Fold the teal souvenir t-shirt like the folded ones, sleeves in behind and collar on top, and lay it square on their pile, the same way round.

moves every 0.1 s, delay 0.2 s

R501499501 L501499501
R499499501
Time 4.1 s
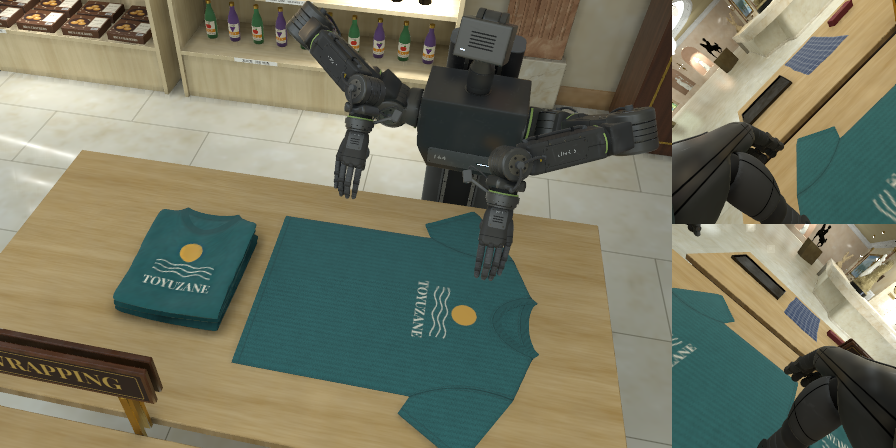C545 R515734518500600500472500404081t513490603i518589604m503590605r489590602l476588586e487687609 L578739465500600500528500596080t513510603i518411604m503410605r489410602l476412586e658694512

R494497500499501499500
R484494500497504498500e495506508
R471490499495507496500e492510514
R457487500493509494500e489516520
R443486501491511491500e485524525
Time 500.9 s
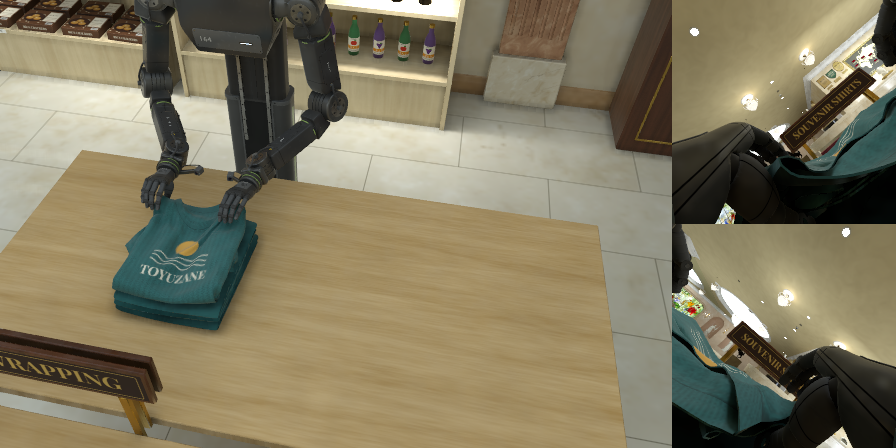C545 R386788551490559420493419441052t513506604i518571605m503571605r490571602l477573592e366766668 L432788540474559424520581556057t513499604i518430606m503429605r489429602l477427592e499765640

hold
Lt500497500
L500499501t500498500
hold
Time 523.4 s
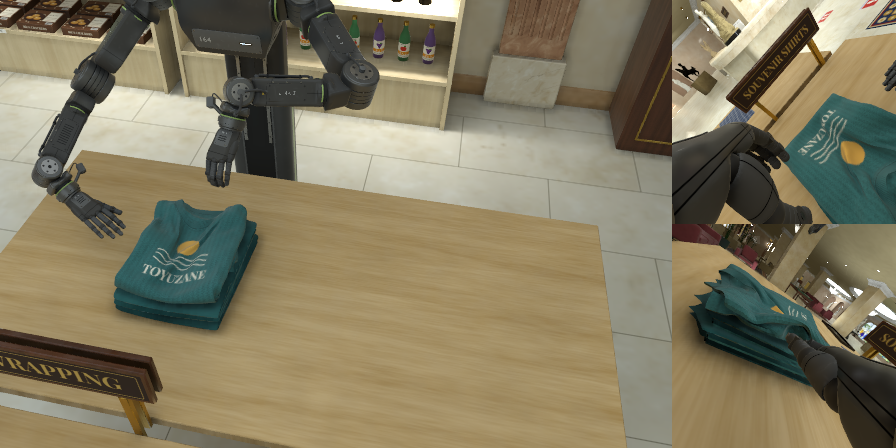C545 R350798543526596494578476442025t547587563i522620581m503629585r485622582l467603571e337737624 L435743534500600500541500591050t513492604i518430606m503429605r489429602l477427592e517708578

hold
R501496501500500501500
R502493501
R504488500499501501500
R506485500498502501500
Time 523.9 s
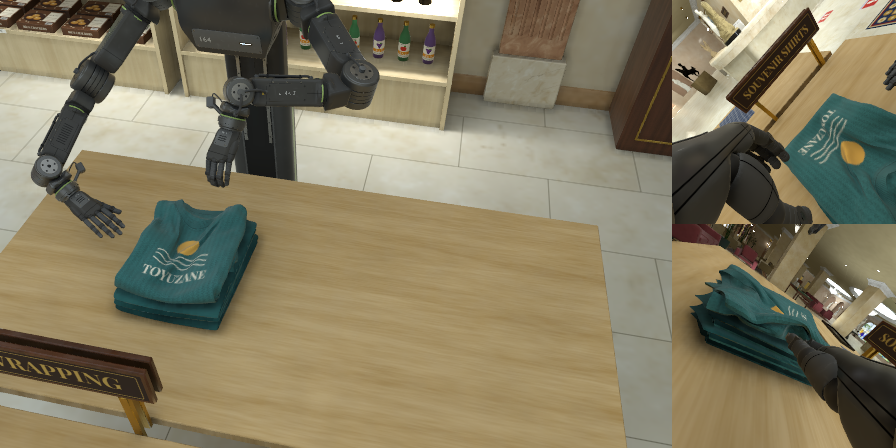C545 R350798543526597494578476442025t547587563i522620581m503629585r485622582l467603571e336737624 L435743534500600500541500591050t513492604i518430606m503429605r489429602l477427592e517708578

R507481500497502502500e488497509
R507480500497502502500e487495508
R507479499e490494506
R507479499497502501500
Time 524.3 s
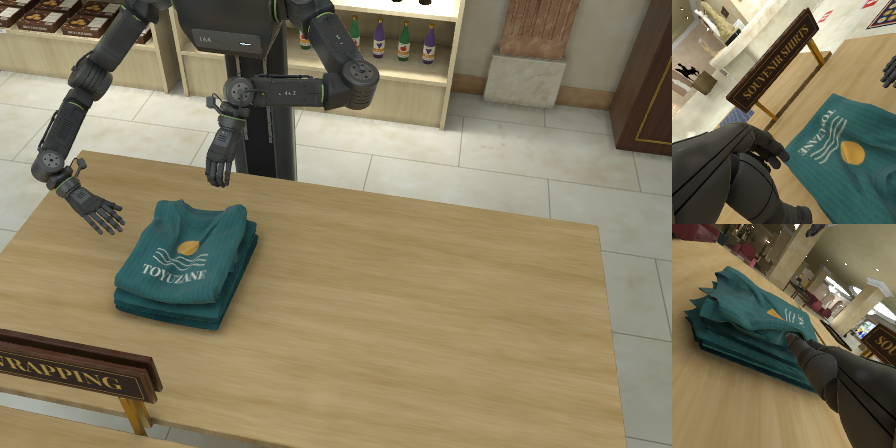C545 R351793542524597492578476441025t547587563i522620581m503629585r485622582l467603571e333737627 L435743534500600500541500591050t513492604i518430606m503429605r489429602l477427592e517708578

R507479499
R508479499497502502500
R507479499
R507480499497501502500
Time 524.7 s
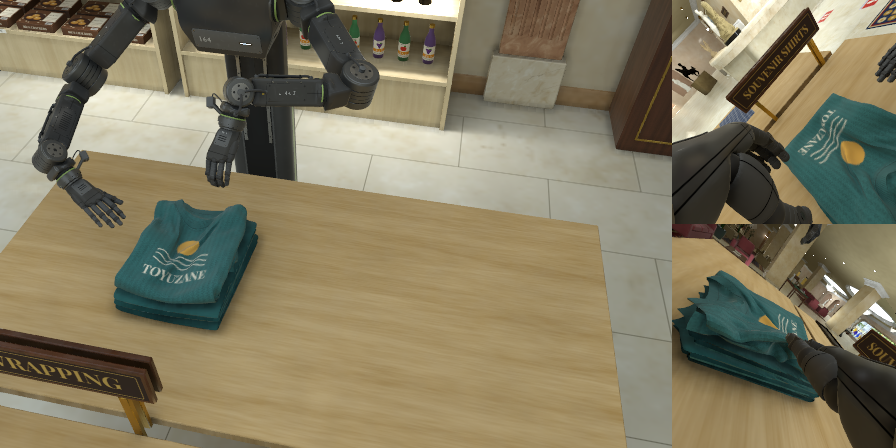C545 R353787541521597489577476441025t547587563i522620581m503629585r485622582l467603571e330735630 L435743534500600500541500591050t513492604i518430606m503429605r489429602l477427592e517708578

R505484500498501501500
R504488500498501501500
hold
hold
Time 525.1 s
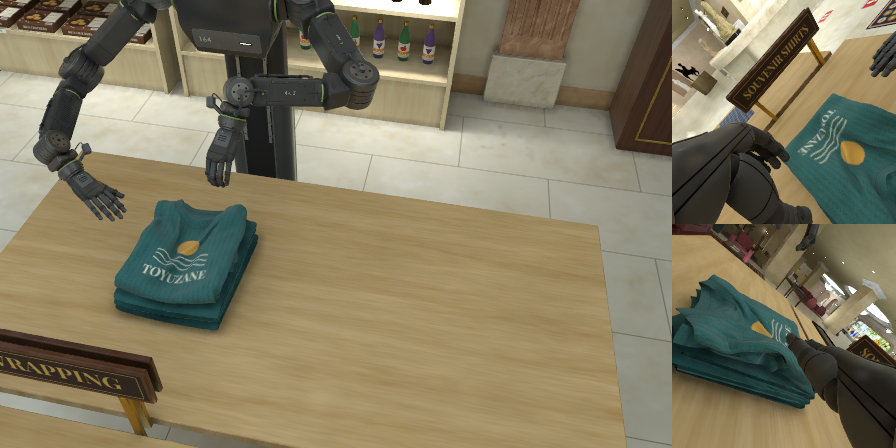C545 R355780541519597486577477440025t547587563i522620581m503629585r485622582l467603571e327734632 L435743534500600500541500591050t513492604i518430606m503429605r489429602l477427592e517708578

R501498501
hold
hold
hold
R503499500
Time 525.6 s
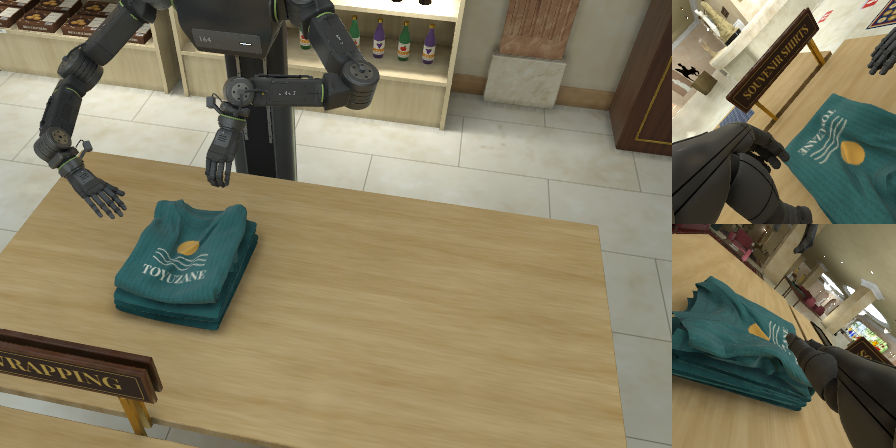C545 R356779540518597485576476440025t547587563i522620581m503629585r485622582l467603571e327733632 L435743534500600500541500591050t513492604i518430606m503429605r489429602l477427592e517708578

R507500498499500499500
R514500495499500498500
R520501493498500497500
R525502490497499496500
R527503489497499495500
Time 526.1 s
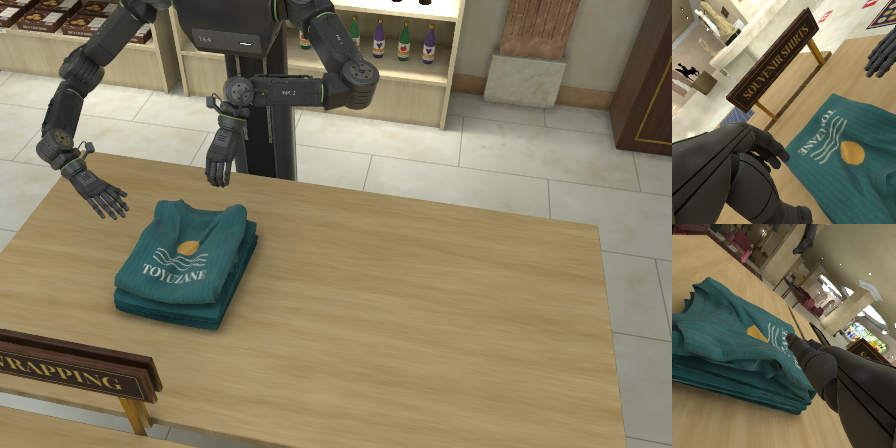C545 R358779539520597484576475440025t547587563i522620581m503629585r485622582l467603571e328734632 L435743534500600500541500591050t513492604i518430606m503429605r489429602l477427592e517708578

R528504488496499495500
R528505488496499495500
R527507489496499496500
R526508489497500496500
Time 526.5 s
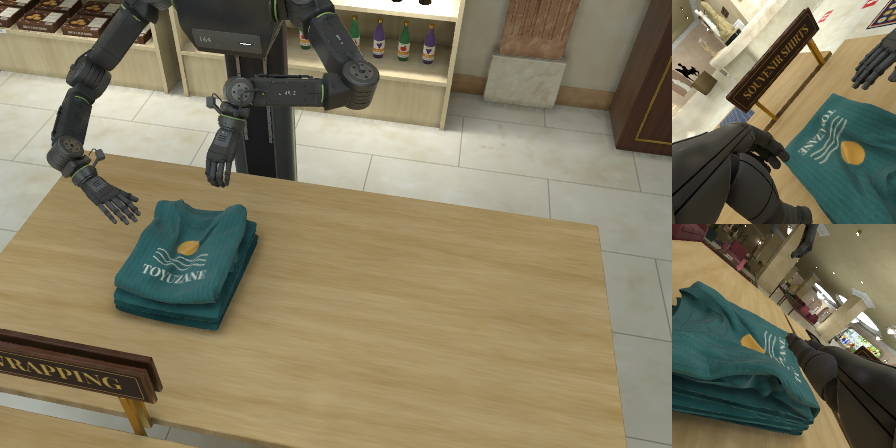C545 R367780534525595481575469442025t547587563i522620581m503629585r485622582l467603571e333737628 L435743534500600500541500591050t513492604i518430606m503429605r489429602l477427592e517708578

R525509489497500496500
R524510489497499496500
R523512490497499496500
R522515490497499496500
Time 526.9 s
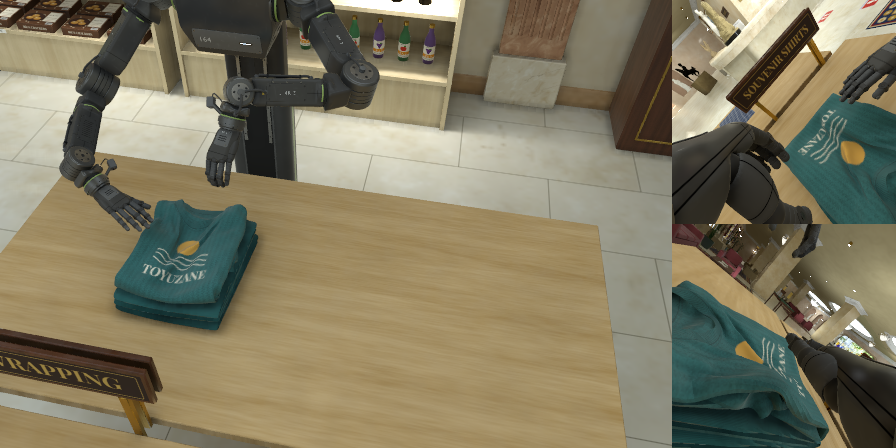C545 R376783530530593478574463444025t547587563i522620581m503629585r485622582l467603571e339739624 L435743534500600500541500591050t513492604i518430606m503429605r489429602l477427592e517708578

R520517490
R517518491498499498500
R513515494498499498500
R509510497
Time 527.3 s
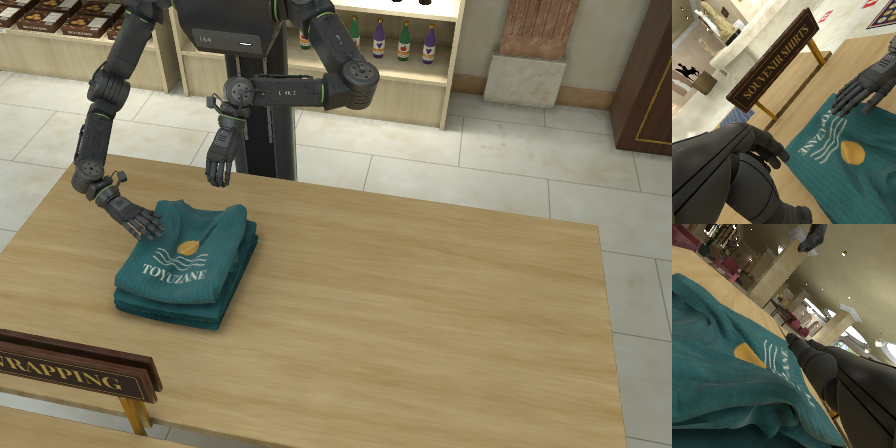C545 R383788525534591475573458446025t547587563i522620581m503629585r485622582l467603571e347741619 L435743534500600500541500591050t513492604i518430606m503429605r489429602l477427592e517708578

R505505499
hold
hold
hold
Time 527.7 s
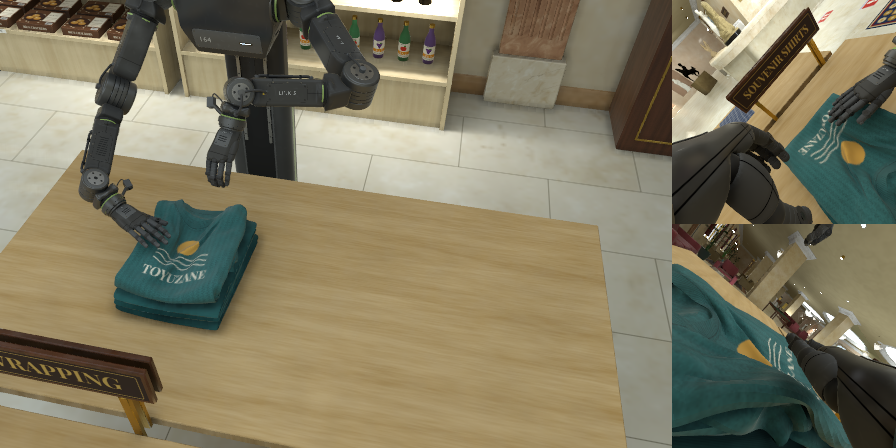C545 R386792523535590474573456447025t547587563i522620581m503629585r485622582l467603571e353741616 L435743534500600500541500591050t513492604i518430606m503429605r489429602l477427592e517708578

hold
hold
R499498502
hold
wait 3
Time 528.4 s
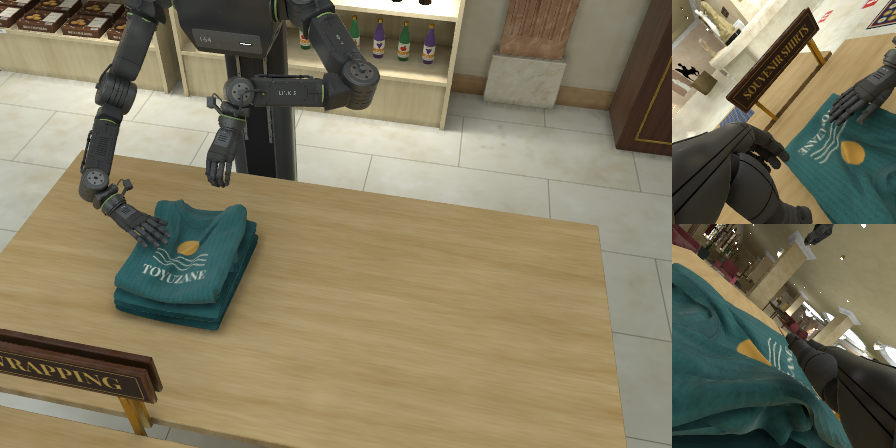C545 R385792523535590474573456447025t547587563i522620581m503629585r485622582l467603571e353741616 L435743534500600500541500591050t513492604i518430606m503429605r489429602l477427592e517708578

R500500501
R500503501
R499505501
R499506502
R499506502
R500506502
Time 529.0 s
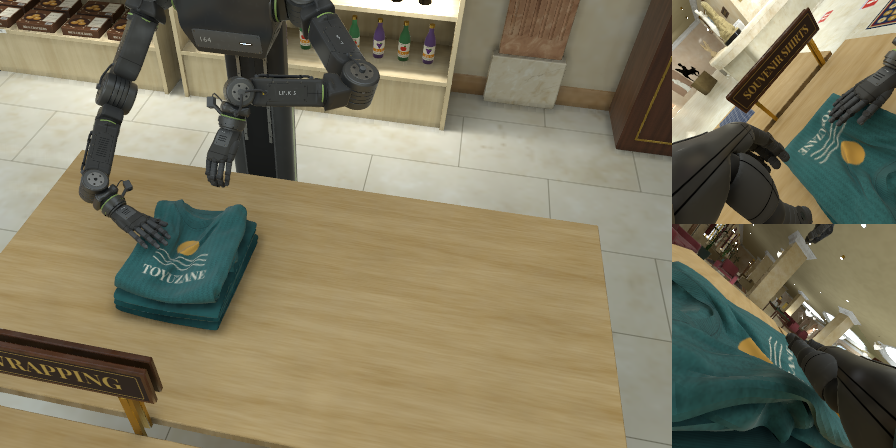C545 R385793523535590474573456447025t547587563i522620581m503629585r485622582l467603571e354741615 L435743534500600500541500591050t513492604i518430606m503429605r489429602l477427592e517708578

R500506502
R499506502500501500500
R499506502
R499506502
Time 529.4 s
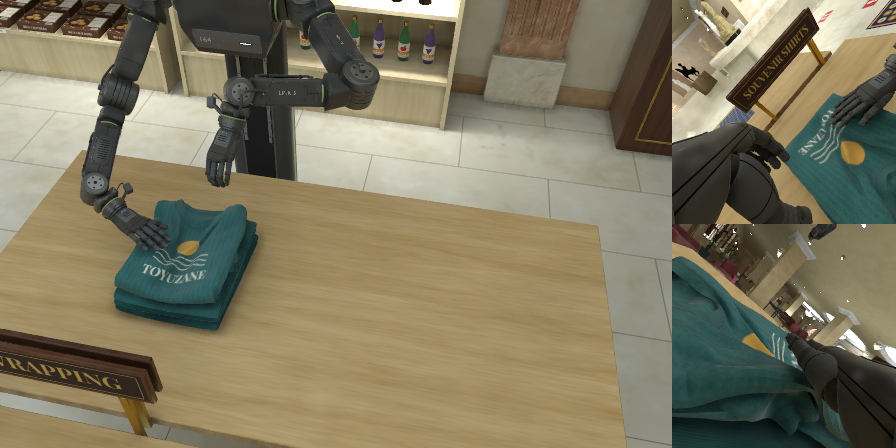C545 R385795523535590474573456447025t547587563i522620581m503629585r485622582l467603571e356741614 L435743534500600500541500591050t513492604i518430606m503429605r489429602l477427592e517708578

R499506502
R499505502
R498505502
R498505502500500500500
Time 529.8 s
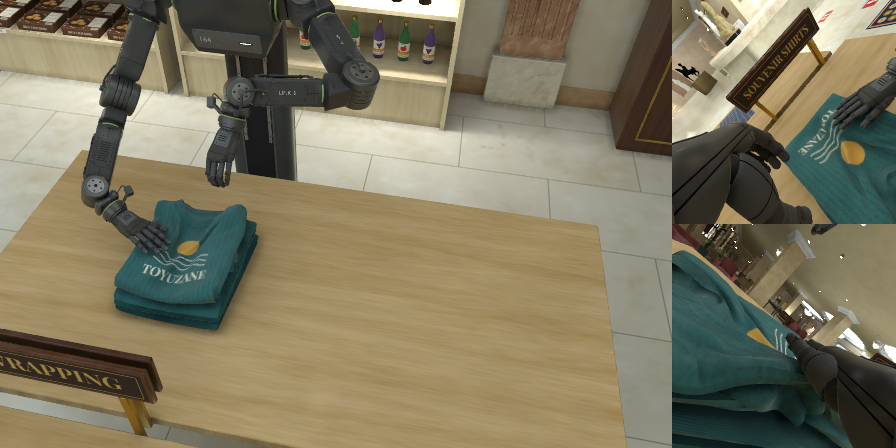C545 R385798524535590474572456446025t547587563i522620581m503629585r485622582l467603571e357741613 L435743534500600500541500591050t513492604i518430606m503429605r489429602l477427592e517708578

R498505502
R498505502
R497506502
R497506503
